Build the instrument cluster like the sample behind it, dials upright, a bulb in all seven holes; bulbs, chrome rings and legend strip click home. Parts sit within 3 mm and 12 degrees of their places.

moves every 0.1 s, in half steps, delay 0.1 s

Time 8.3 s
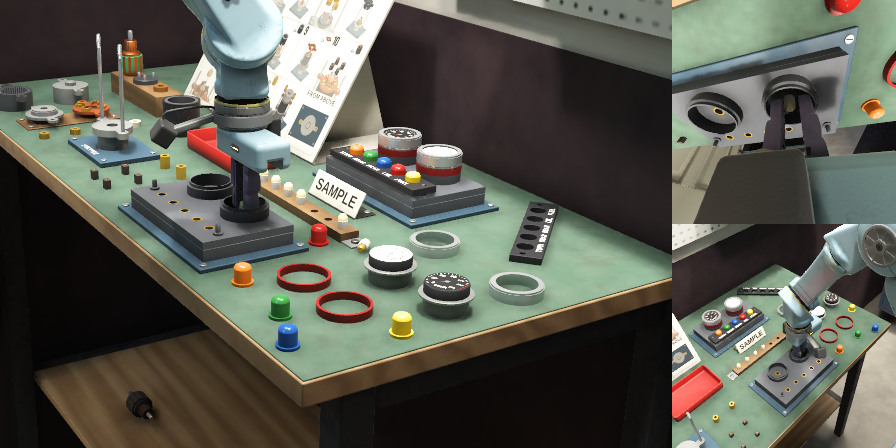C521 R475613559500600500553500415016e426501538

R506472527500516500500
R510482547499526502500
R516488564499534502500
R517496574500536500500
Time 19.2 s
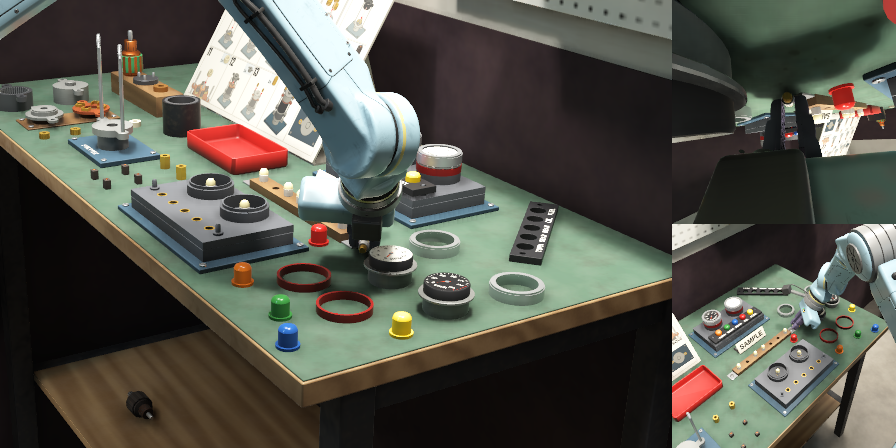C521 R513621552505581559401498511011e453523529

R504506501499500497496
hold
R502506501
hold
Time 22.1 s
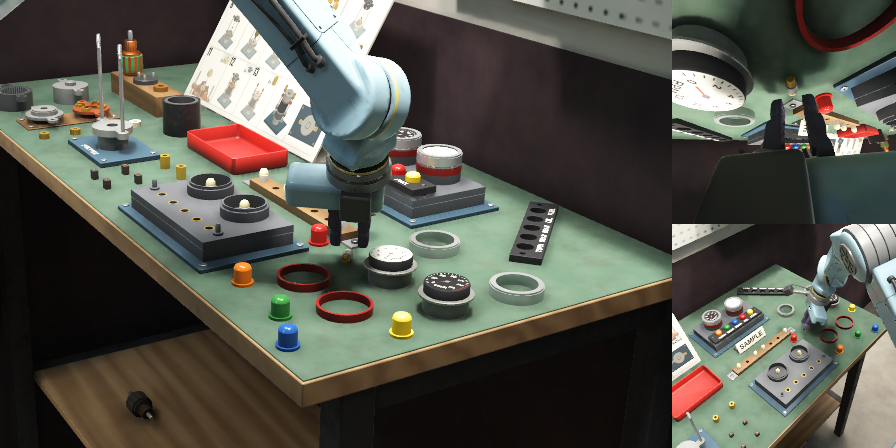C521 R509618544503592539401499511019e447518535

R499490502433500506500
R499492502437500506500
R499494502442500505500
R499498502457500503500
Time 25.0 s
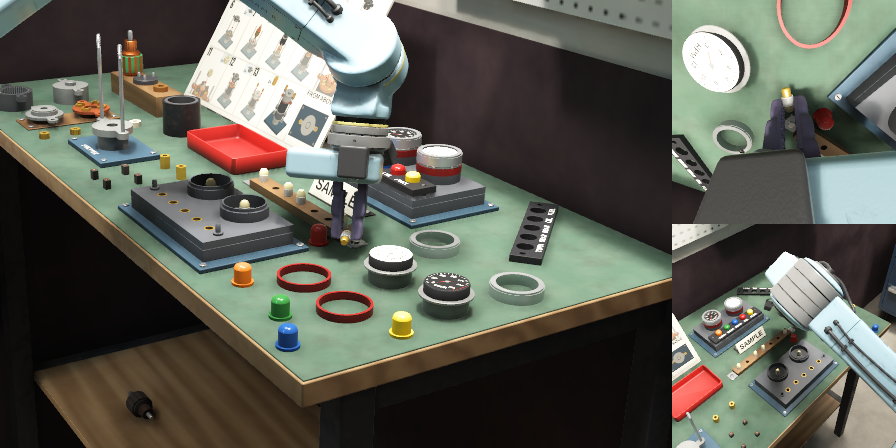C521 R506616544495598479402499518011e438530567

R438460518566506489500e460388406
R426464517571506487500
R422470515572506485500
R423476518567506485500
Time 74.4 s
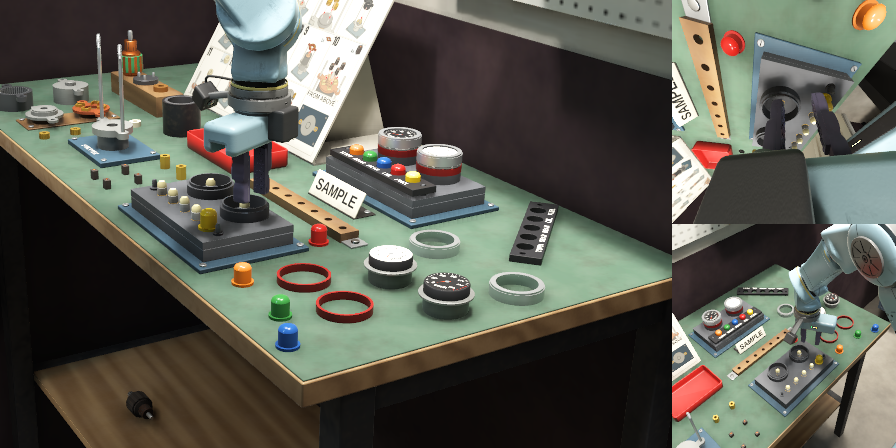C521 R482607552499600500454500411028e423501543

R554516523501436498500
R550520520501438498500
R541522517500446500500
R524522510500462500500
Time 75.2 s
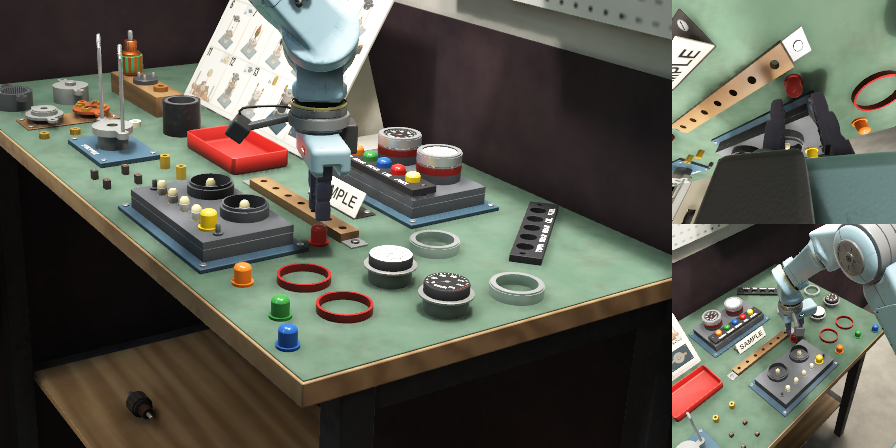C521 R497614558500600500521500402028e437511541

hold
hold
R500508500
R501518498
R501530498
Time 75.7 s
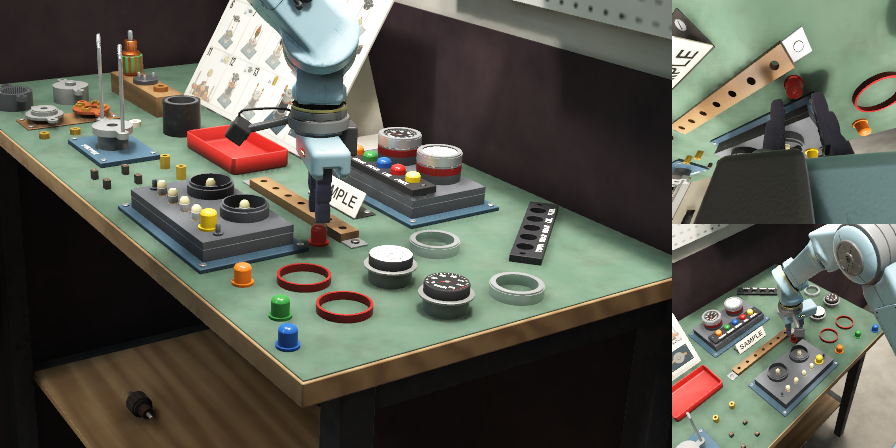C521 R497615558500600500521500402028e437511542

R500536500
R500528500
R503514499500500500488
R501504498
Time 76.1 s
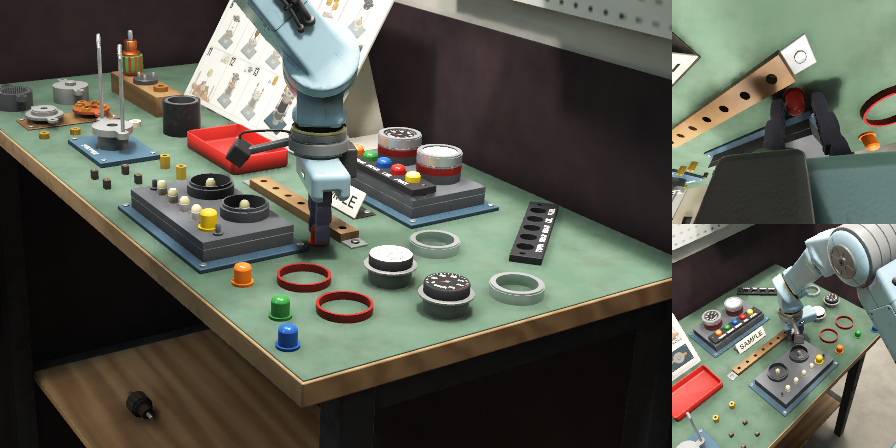C521 R497621558500600500520500402028e440514542

R501502498
hold
R500500500500500500496
hold
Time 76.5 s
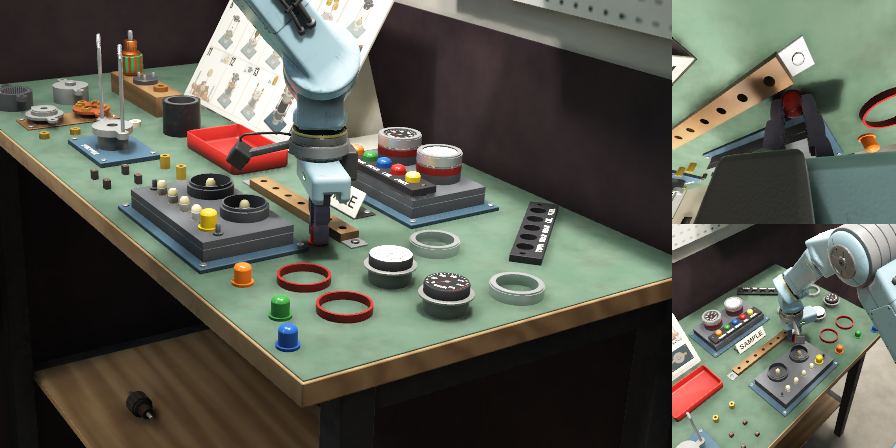C521 R497622558500600500520500402018e441514542

R500500500
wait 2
R500488500
R500476500500502500500
R496464501500516500500
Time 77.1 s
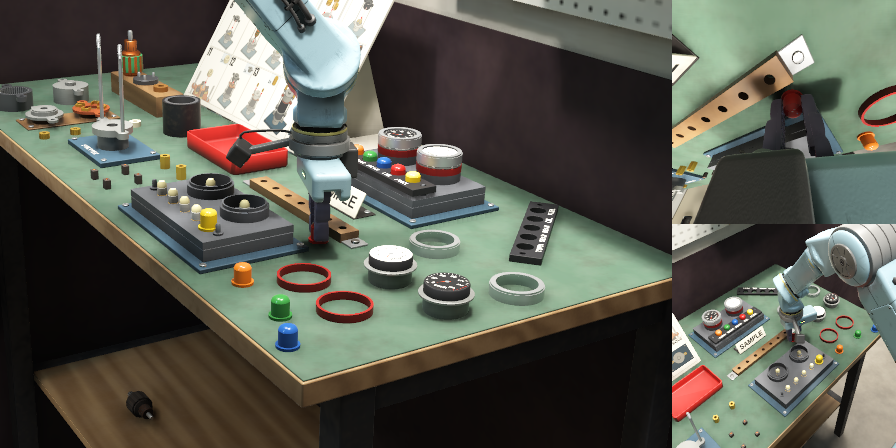C521 R497621558500600500520500402018e440514542

R488458498500534500500
R468450496500550500500
R450450493500562500500
R435458492500568500500
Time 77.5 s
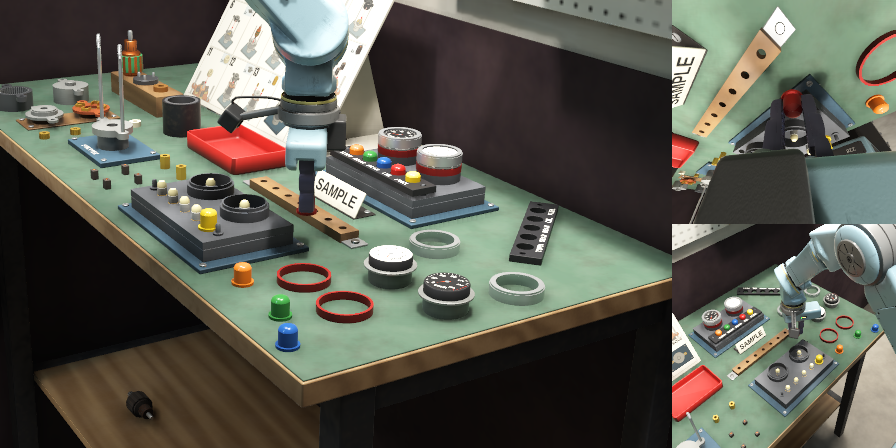C521 R492611557500600500492500400018e434508543

R430470491500568500500
R423482491500568500500
R421490490500568500500
R427500492499564502500
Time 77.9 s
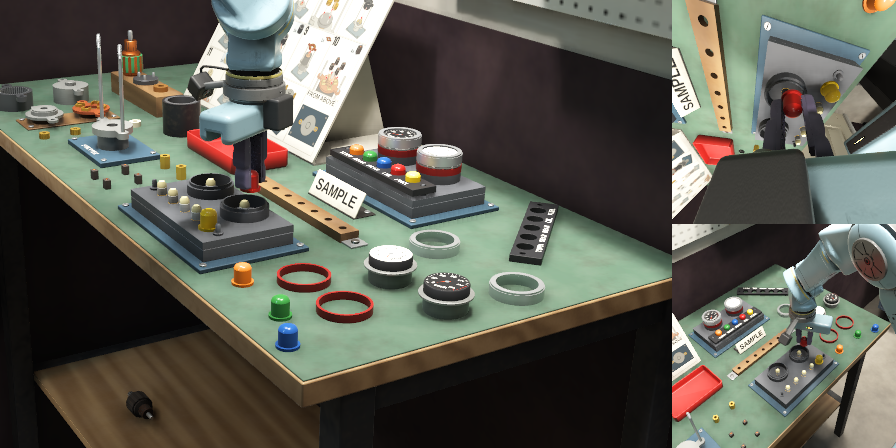C521 R477605555501600500443501418018e419499545

R435510492499558502500
R454516494500544500500
R476516497500528500500
R492512500
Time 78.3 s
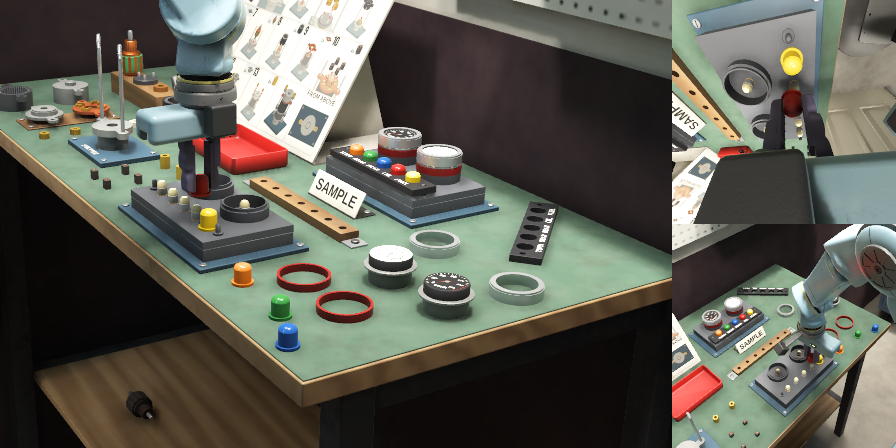C521 R465607554500600500417500444018e411496546

hold
R500500500500500500500
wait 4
R500502500
R500506500
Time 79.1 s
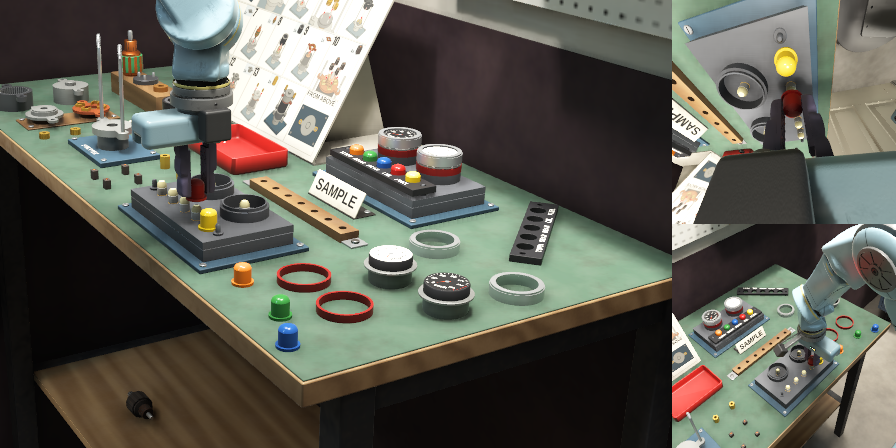C521 R464608554500600500415500447018e411496547

R500512500
R500520500
R500522500
R500520500
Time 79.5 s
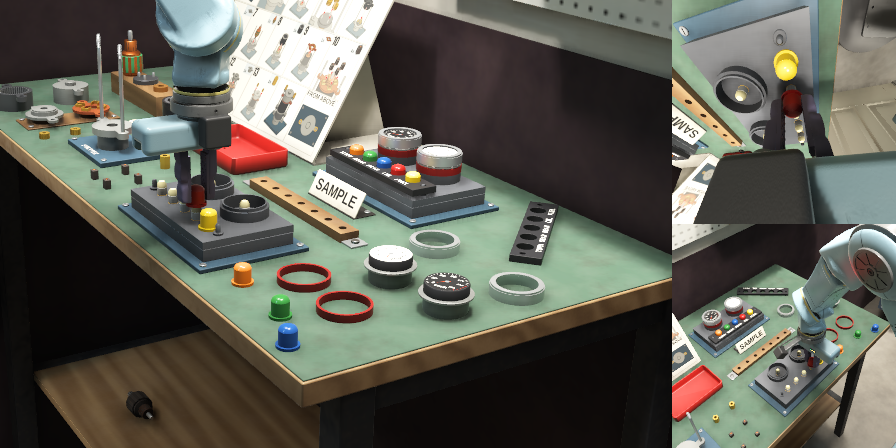C521 R464611554500600500415500447018e412497548

R502516501
R502512501
R500506500
hold
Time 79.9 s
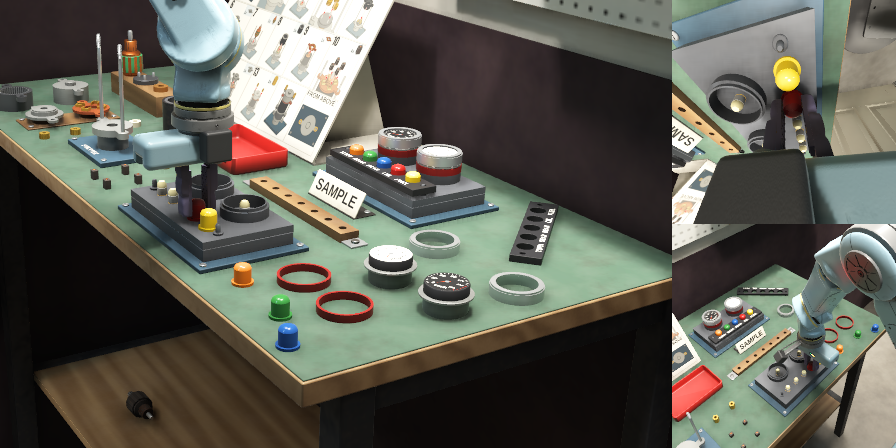C521 R464614554500600500415500447018e415499549

hold
hold
R500500500500500500510
R500500500500500500506
hold
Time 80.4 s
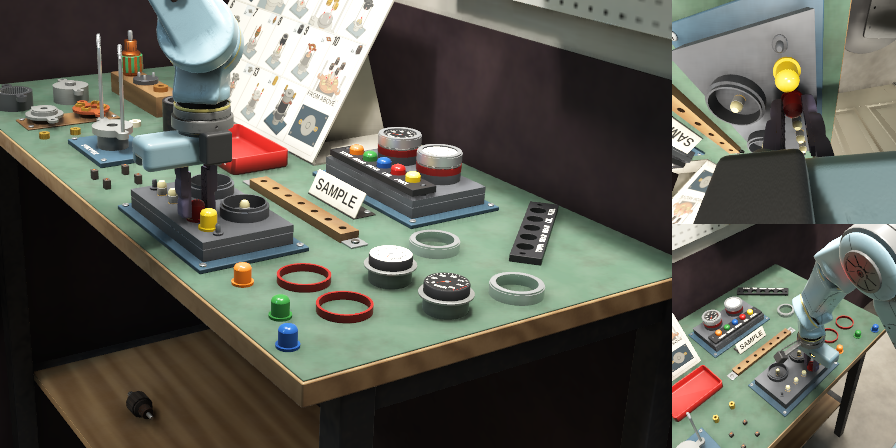C521 R464614554500600500415500447022e415499549

hold
R501498503
R501494503
R502484501
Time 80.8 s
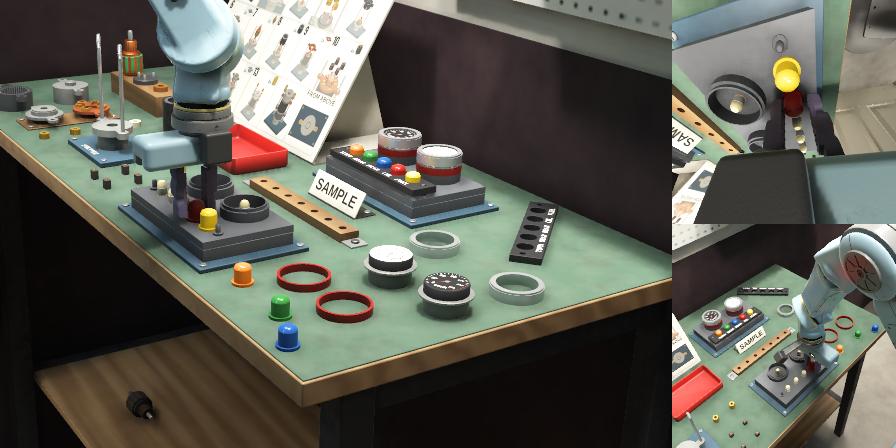C521 R464614554500600500415500447024e415499550

R502470501
R505462489500500500504
R514464469
R525474445
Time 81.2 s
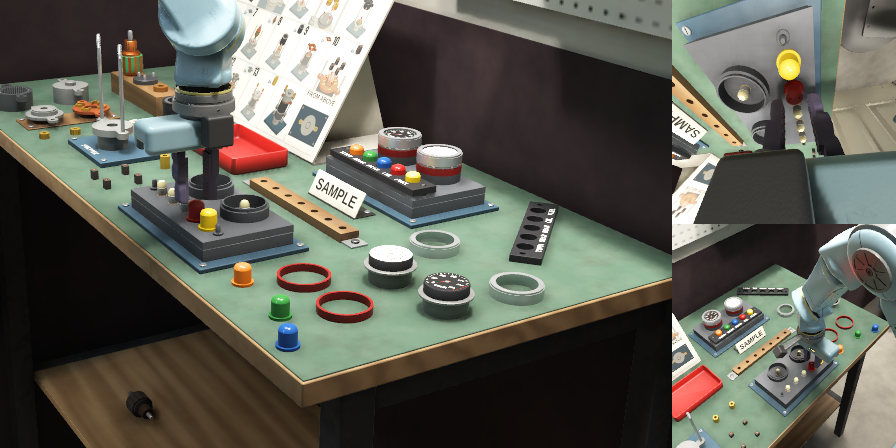C521 R465609553500600500415500447024e412497548

R534484425
R540490412
R543496409
R543502411
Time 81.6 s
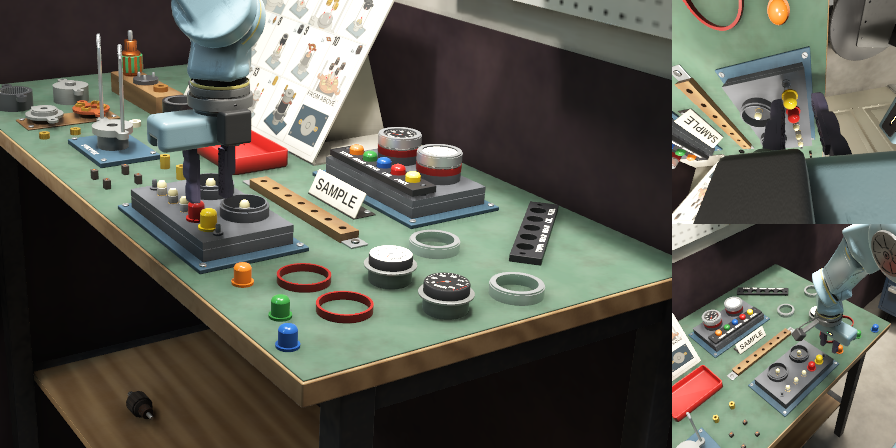C521 R472604538500600500415500447028e415495540

R541504408
R541506408
R541510410
R541514410
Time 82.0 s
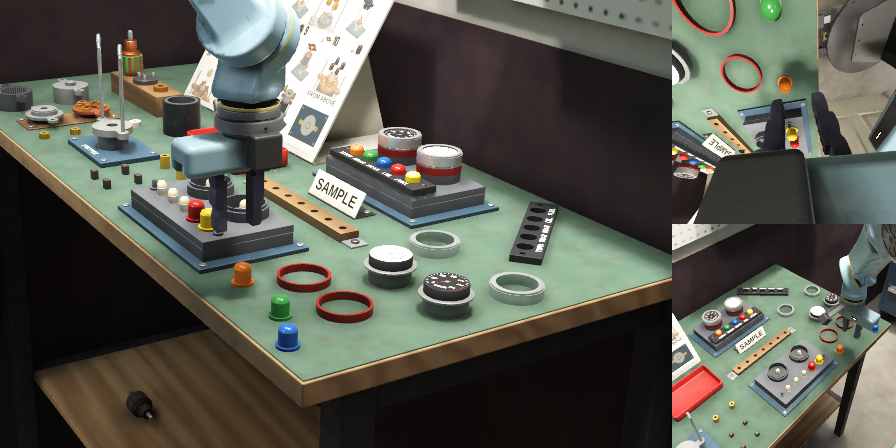C521 R481605519500600500415500447028e424497532

R541516410
R538520418
R536528423
R526528443
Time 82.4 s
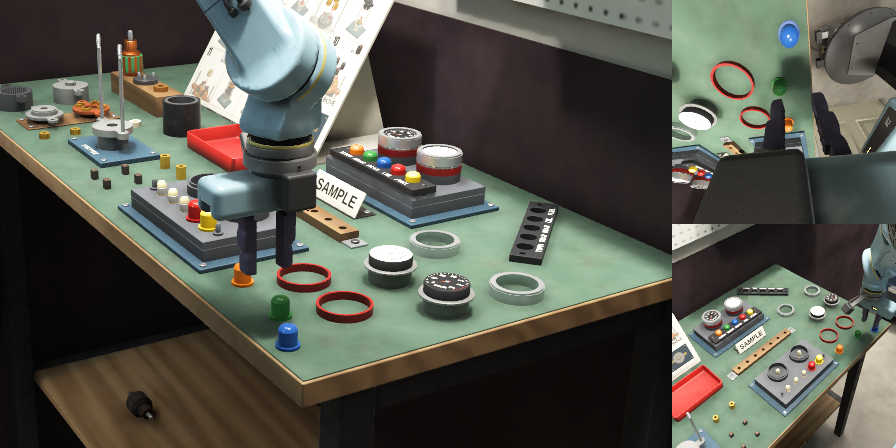C521 R489609500500600500415500447028e434503523

R515526465
R506518487500500500500
R501510496
hold
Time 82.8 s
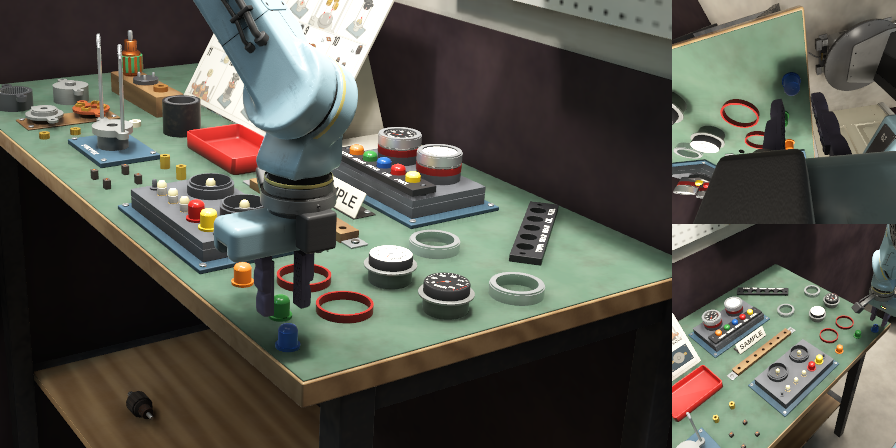C521 R493614491500600500415500447028e440507518

hold
hold
hold
R502504501
R504512501
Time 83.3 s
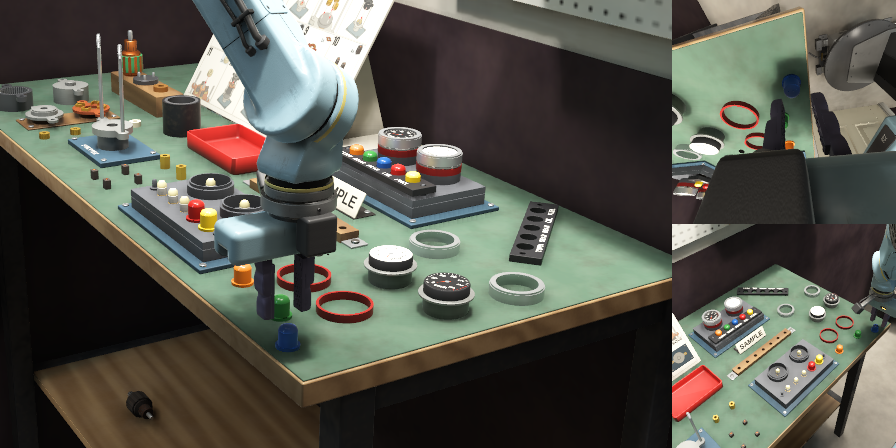C521 R493614491500600500415500447028e441507518

R504526501
R502536501
R498532499
R498516499500500500488
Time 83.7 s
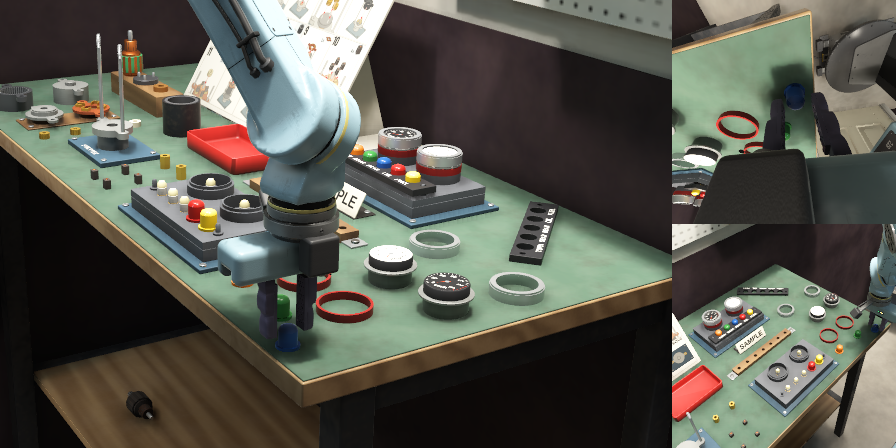C521 R494620491500600500415500447028e444510517

R496504499
hold
hold
hold
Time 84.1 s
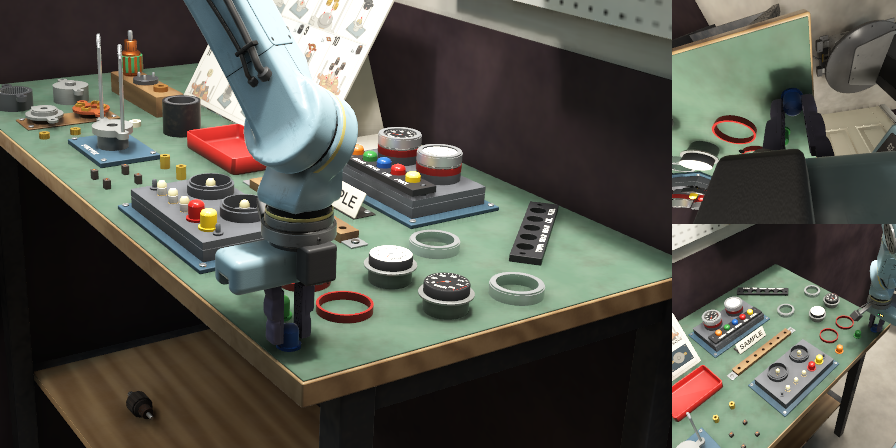C521 R493621491500600500415500447019e444511517

hold
R500500500500500500496
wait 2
R500488500
R499476504
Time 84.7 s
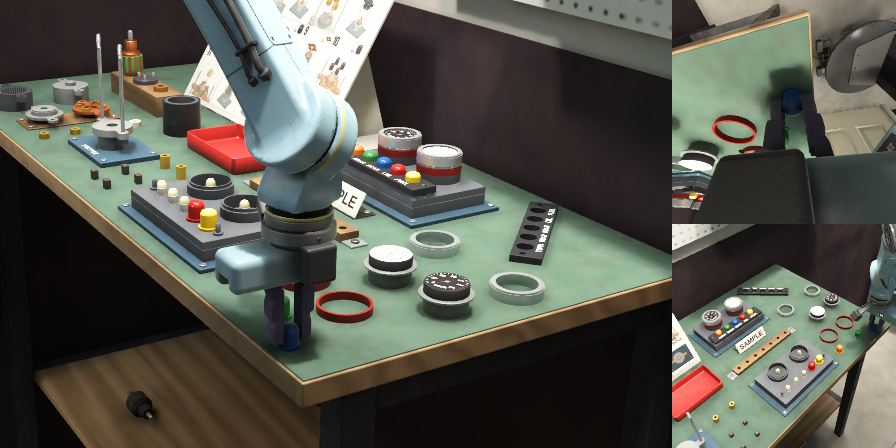C521 R493621491500600500415500447018e444511517

R490466518
R482462538
R469462566
R459464586
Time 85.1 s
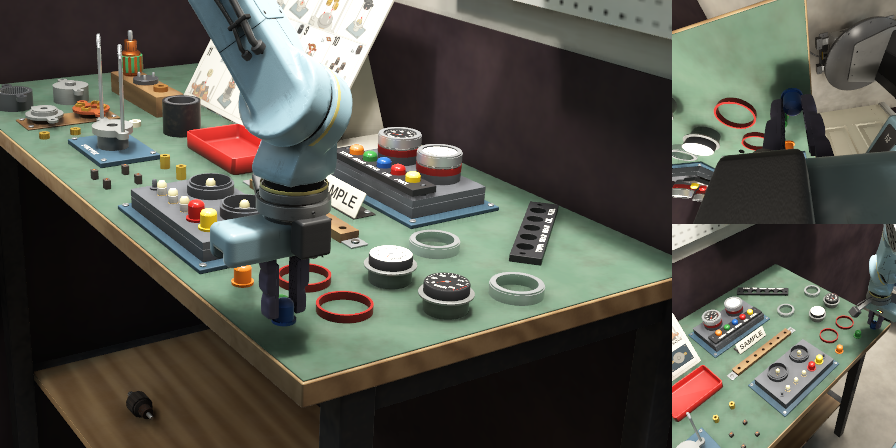C521 R491615495500600500415500447018e439506520

R453468596
R453474596
R455480597
R455482599
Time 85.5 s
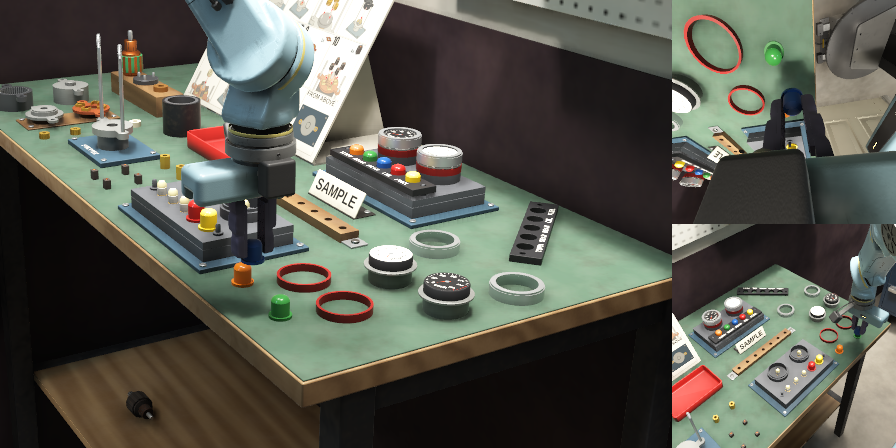C521 R483609512500600500415500447018e427499530

R452484600
R452486600
R453490598
R452496600
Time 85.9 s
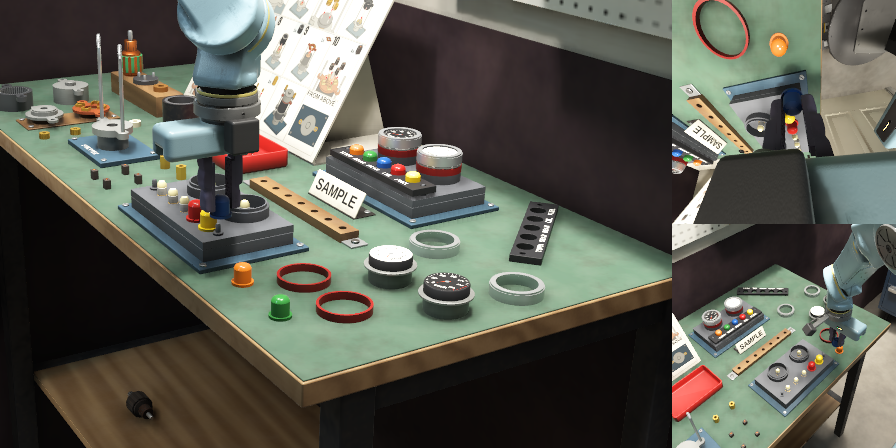C521 R472604536500600500415500447018e415495539

R453504596
R459512584
R471518560
R484520533
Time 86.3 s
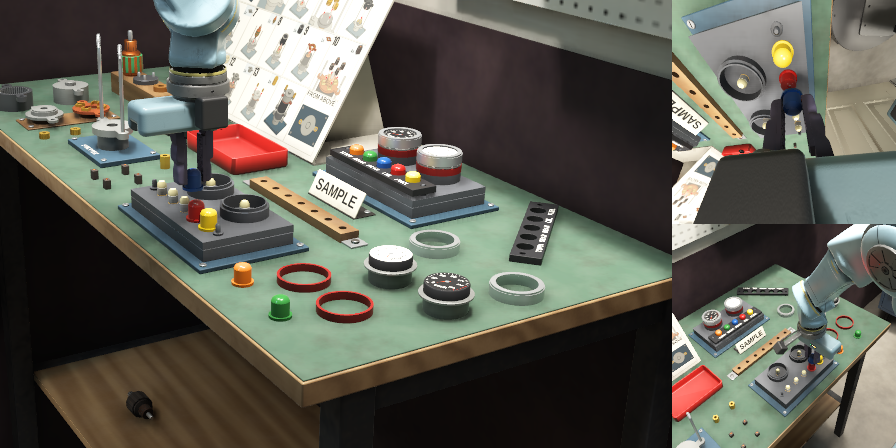C521 R463605554500600500415500447018e408495547

R495514511
R499506504
hold
hold
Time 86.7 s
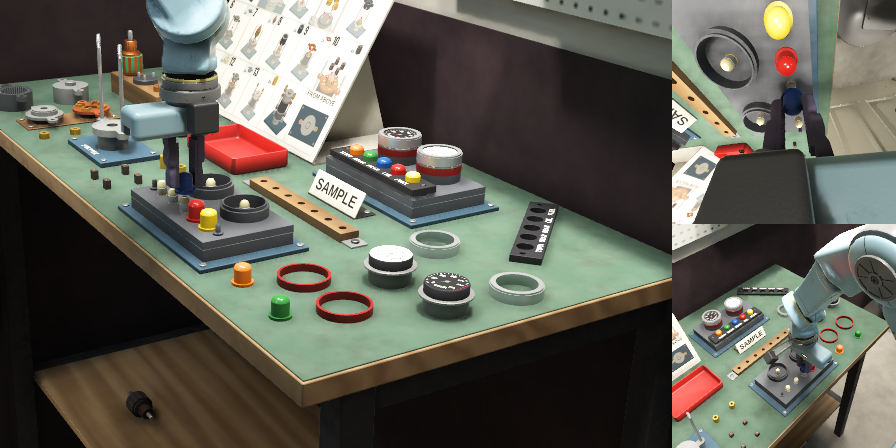C521 R460608561499600500415500447018e407496550

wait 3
R500502500
R500506500
R500512500
R500518500
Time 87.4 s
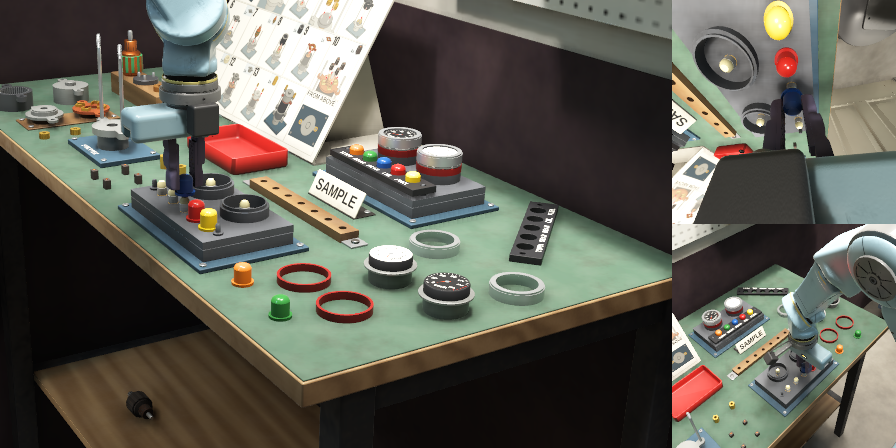C521 R460609561499600500415500447018e408496550

R500520500501500498500
R501520498
R501516498
R500512500
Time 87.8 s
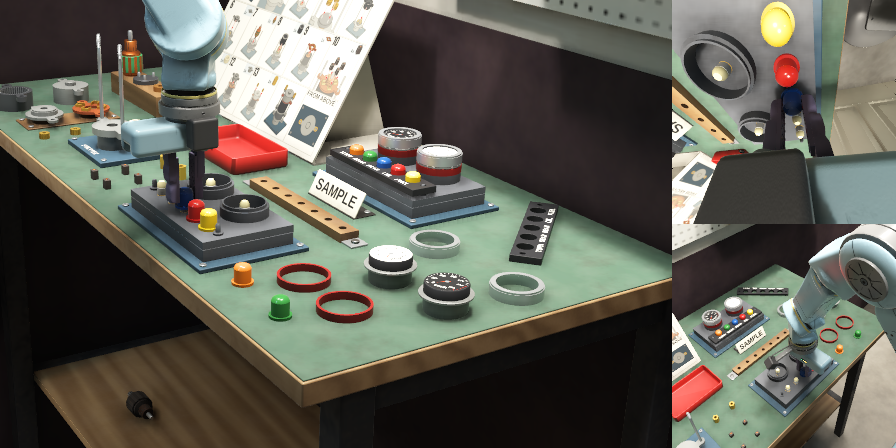C521 R460613560500600500415500447018e410498551

hold
hold
hold
R500502500500500500510
R500502500500500500505
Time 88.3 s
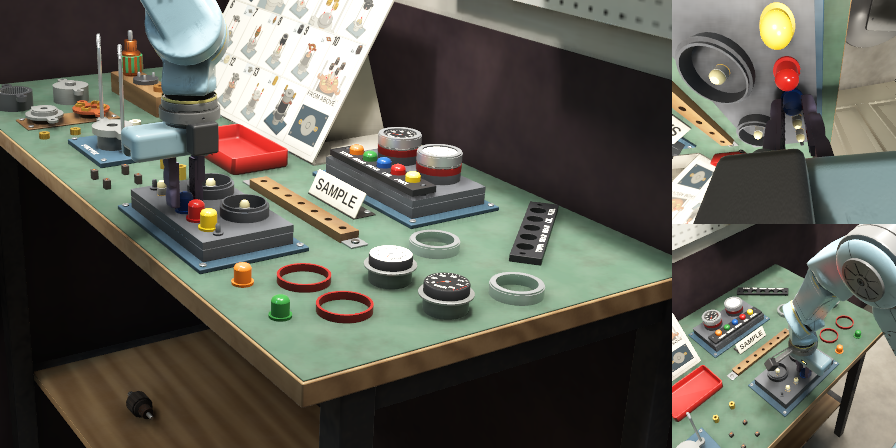C521 R460614561500600500415500447018e411498552

hold
hold
R502498501
R501494503
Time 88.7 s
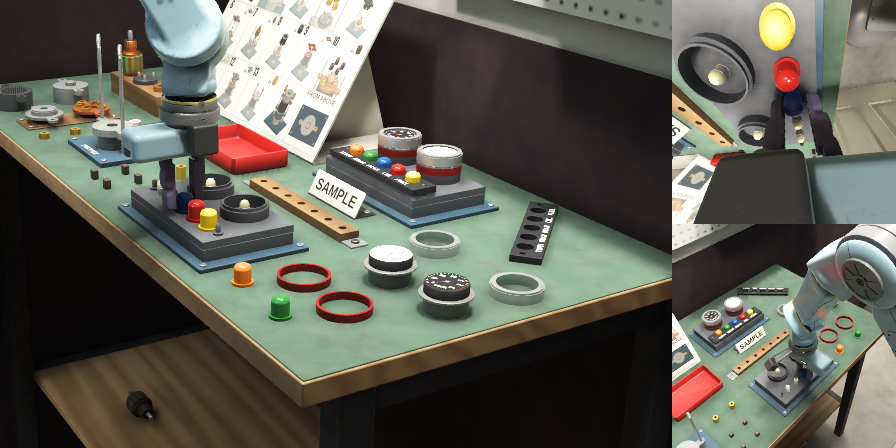C521 R460614561500600500415500447023e411499552

R501482503
R502468501
R508462488500500500505
R518466468
